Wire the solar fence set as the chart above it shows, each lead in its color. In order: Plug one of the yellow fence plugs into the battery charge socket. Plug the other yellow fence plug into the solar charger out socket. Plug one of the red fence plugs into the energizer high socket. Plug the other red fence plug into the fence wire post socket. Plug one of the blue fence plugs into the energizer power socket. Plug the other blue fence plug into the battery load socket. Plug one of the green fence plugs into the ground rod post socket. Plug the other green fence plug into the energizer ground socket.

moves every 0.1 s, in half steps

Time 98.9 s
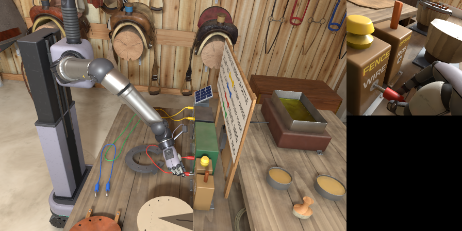C533 R518678418555583499500499400005t514527604i513550605m505538554r491535548e438594454

R490506503497500436500
R491506504497498433500
R496500505497498451500t500509498i501491497
Rt500510497i501489496r500501499
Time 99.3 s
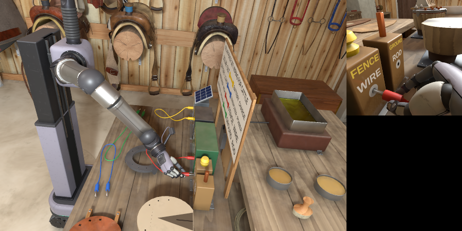C533 R517679418580560498499497400004t514527604i513550605m505538554r491535548e431600445

Rt500508498i501491497m500500499
R500496503t500507498i501493497
hold
Rt501509498i502491497m500500501r500499501
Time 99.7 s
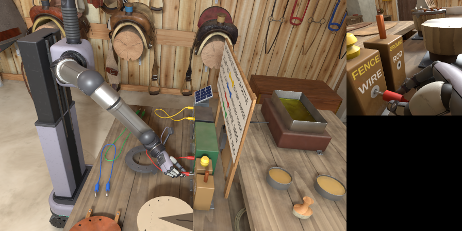C533 R517679418581559498499497400004t514527604i513550605m505538553r491536547e431601444

R502498503t502516495i503484494
R506500505t502522492i504479491
R512500506
R516500506t502521491m500500499r500501499
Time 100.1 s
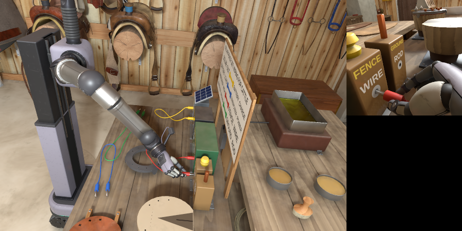C533 R518679418581559498499497400003t514528605i513549605m505538554r491535548e431602445

R520498503t503526488i505475487
R524500503t504529485i506471484
R524500503t505533482i508467480
R525498504t505536479i508464476
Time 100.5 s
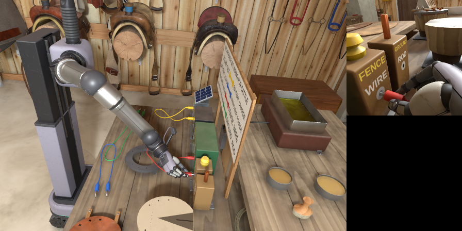C533 R520679418581559497499497400002t513529604i513549605m505538553r491536547e433603446

R530500504t506539475i509461472
R531500502t507540473i510460470
R530500504i510460469
R530500504t507539474
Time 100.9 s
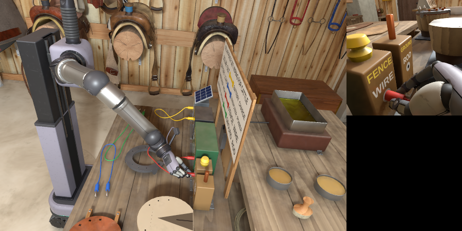C533 R523679418581559497499497400001t513530603i513550605m505538553r491536547e435603448

hold
Rt507539473i510460470
R517500500
R512500499
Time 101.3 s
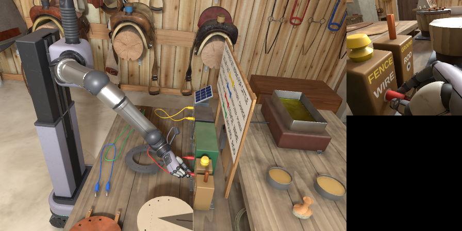C533 R523678418581559498499497400001t512531603i513551605m505538553r491536547e436604449

R510500500
hold
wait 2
Rt503522490i505476489
R512500499t499500500i500499500
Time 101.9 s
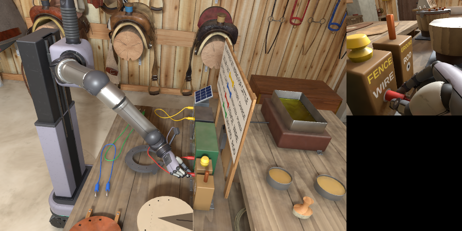C533 R523678418581559498499497400002t513530603i513551605m505538553r491536547e435603448

Rt500499500i500502500
Rt501498500i500503500
Rt501498500i500504500
Rt501492500i500507500m500500502r500499502
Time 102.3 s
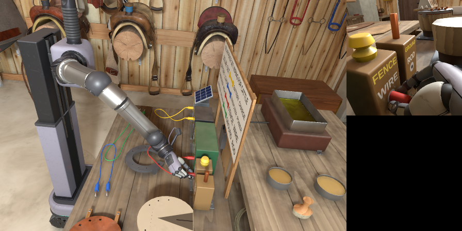C533 R525679418581559498500497400007t513527604i513555605m505538553r491536547e436604448

Rt500491500m500500505r500498505
Rt500494500i500502500r500498506
Rm500500505r500499505
Ri500499500m500500504r500499504
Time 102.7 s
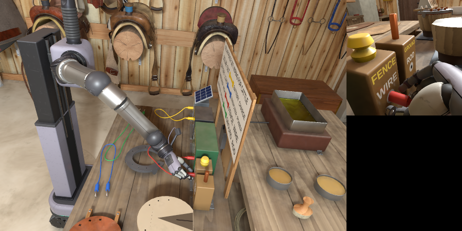C533 R525679418581559498500497400016t513520604i513559605m505537559r491534553e436604448

Rt500500501m500500502
Rm500500502r500500502
R495488503r500500502
R488472504
R468452503501502502500m500500501
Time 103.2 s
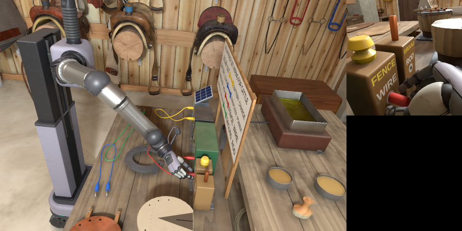C533 R524677418581559498500497400016t513520605i513559605m506537561r491533556e435602448

R440434501504504502500
R419434503509510506500r500500499
R407450504518520512500
R409472506524528517500
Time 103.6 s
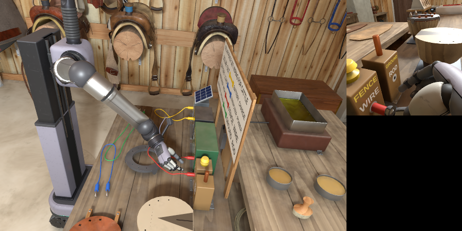C533 R512667418579561496494502400016t513520605i513559605m506537562r491533556e424592443

R413488505527534520500
R417496505526538523500
R417500505523540525500
R420500505521542527500e481474504
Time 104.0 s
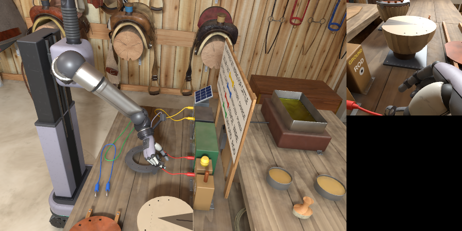C533 R497666418569572491473515405016t513520605i513559605m506537562r491533555e417584442

R422500504518544526500
R425500504516544526500
R423502506516544526500
R423502506513546522500
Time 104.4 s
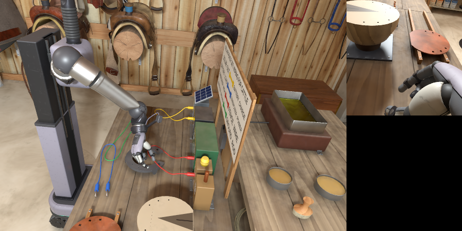C533 R484667418554582483447518417016t513520605i513559605m506537562r491533555e414581443

R422502504512548521500
R422502504510548517500
R419504503507548517500
R420506505503548515500
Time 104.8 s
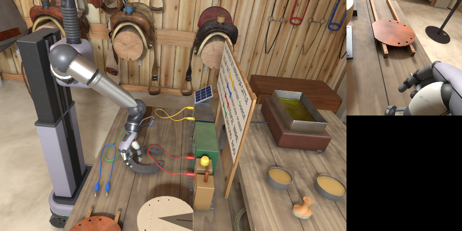C533 R470668418539589476424516437016t513520605i513559605m506537562r491533555e412580442

R423508506499550516500
R426510503496550515500
R431514503493550515500
R436522499489548513500
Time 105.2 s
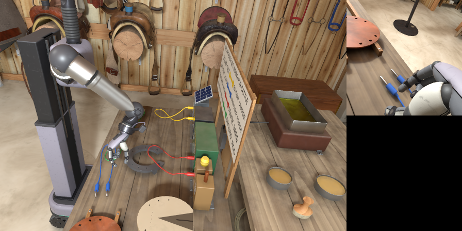C533 R456670418522591465408508462016t513520605i513559605m506537562r491533555e413580442

R440532496488546511500
R451540493489538508500
R469544490492524506500
R481536491495512503500
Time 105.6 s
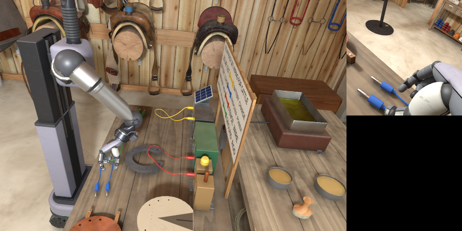C533 R447676417508589456401501484016t513520605i513559605m506537562r491533555e416585442

R494522495
hold
hold
hold
R499506498
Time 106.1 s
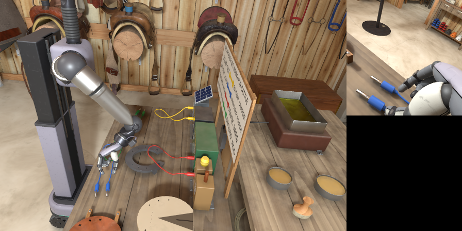C533 R446679416507589455401500486016t513520605i513559605m506537562r491533555e418587441

R500516493
R501528487500502500500
R501534484
R502538482500504500500
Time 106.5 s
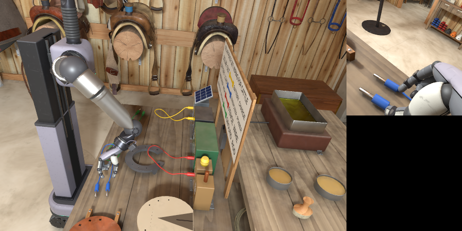C533 R446683414506589455401500486016t513520605i513559605m506537562r491533555e420589441

R502536482
R501532484
R500528490
R499520496
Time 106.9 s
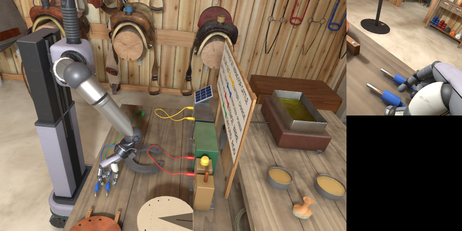C533 R447689411505589455401500488016t513520605i513559605m506537562r491533555e422594441

R500514500
hold
hold
hold
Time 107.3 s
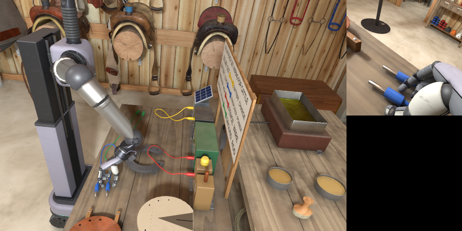C533 R447691410506589455401500488015t513520605i513559605m506537562r491533555e423595441

hold
R500500500t500505500i500496500
R499500498500502500500
Rt500506500
Rt499505499i500496500
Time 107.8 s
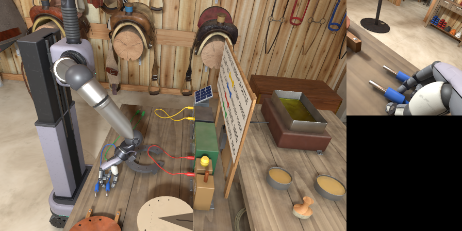C533 R447691410506589455401500488009t514524605i513555605m506537562r491533555e423596441

R498500501t499506499
Ri500496500
Rt499504500i500496500
Rt499501500i500498500
Rt500507498i501493498m500499499r500501499
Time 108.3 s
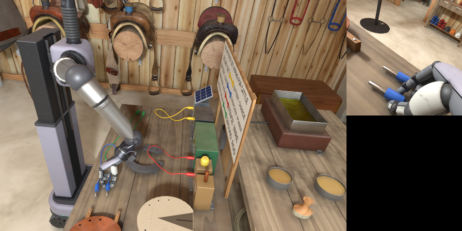C533 R446691410505589455401500488005t513527605i513552606m506537562r491533555e423596440

R500496503t500512495i502488495m500500497r500500497
R501480504t501514494i503486494
R507460510t501513496i502488496m500500497r500500498
R521438527499494496500t500508498i500493498m500500497r500500498
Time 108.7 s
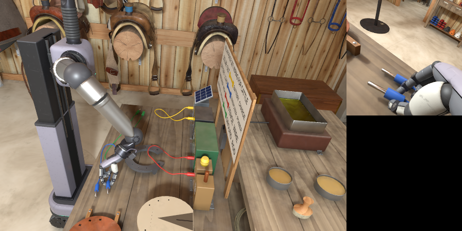C533 R447688411505589455401500488003t513529604i514551605m506537558r491534552e422594441

R538424544497488492500t500506499i500494499r500500498
R549428559494476487500m500500497r500500498
R554442562491468484500i501493498r500500498
R555460567490460483500m500500498r500501498
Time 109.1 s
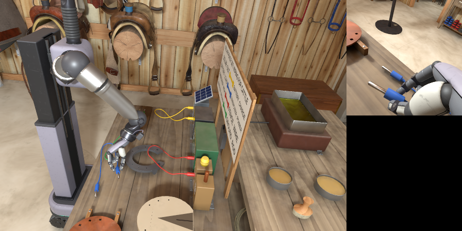C533 R456676420519587454404507474004t513528604i513551605m506537555r491534550e420585444

R557470567491456484500t501508497i501492497m500500498
R560476570492456489500t501507498i501494498r500501498
R565478571494456492500t501508498i501493498r500501499
R568482575494456499500t501507498i501494498
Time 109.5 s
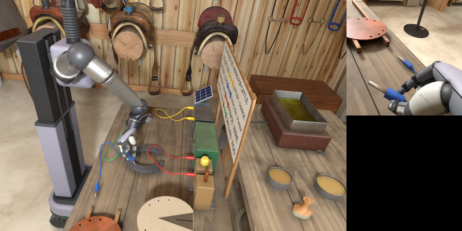C533 R467672432536583457414512450003t513528604i513551605m506537554r491535548e424580449

R569486576495454503500
R569490576493454507500
R570492578493454507500
R572496577492456506500
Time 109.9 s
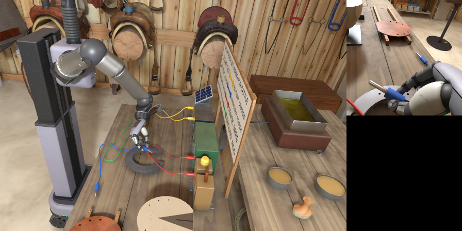C533 R479671445544583465431506428003t513529604i513552605m506537554r491535548e432578457

R572498577492456506500
R572500577490456507500
R572502577490454507500
R572504577492454506500
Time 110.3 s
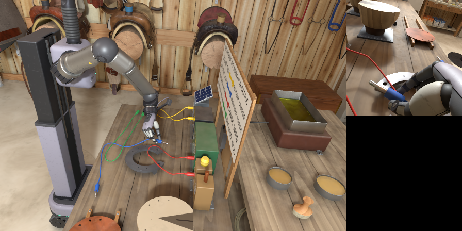C533 R492671458549583472452499412003t513529604i513552605m506537554r491535548e440579467

R570506575496454508500
R570508571500454510500
R569512564503454510500
R569518556507456510500
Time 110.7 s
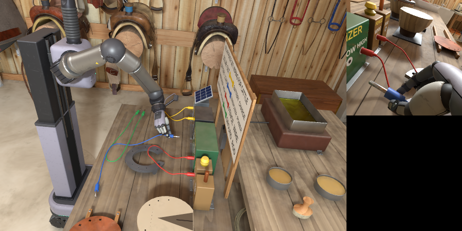C533 R504673470550586486478496403003t513529604i513552605m506537554r491535548e445582474

R567522550510460510500i501492498
R560526536509472509500
R548526523t501509497i501491497
R528518512501494502500t502510497i502489497r500501499
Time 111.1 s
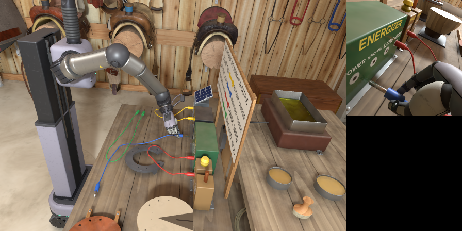C533 R514678477547588497493500400003t513529604i513551605m506537554r491535548e448587476

R512510506t501506498i501493498
hold
R498498501
Rr500499501
hold
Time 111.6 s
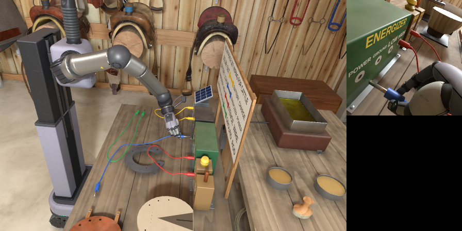C533 R515679477547588497494500400004t514528604i513551605m506537554r491536548e449589477

hold
R507498503
R514498502500502500500
R520498503
R518498502500502500500
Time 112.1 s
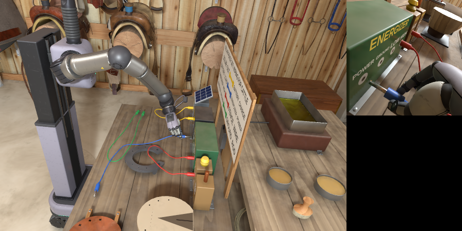C533 R517679477547588497493500400004t514528604i513551605m506537554r491535548e450590478

R517498503
R516496501
R516496501499500496500
R513496501499500488500
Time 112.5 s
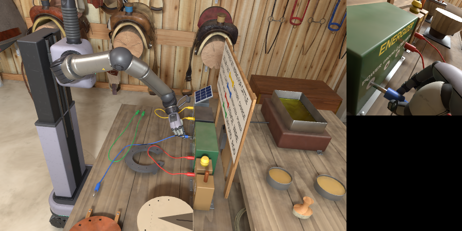C533 R520678477547588497493500400004t514528604i513551605m506537554r491535548e451591479

R506500501498500470500
R497502502496500449500
R491504501495500435500
R492504503495500435500
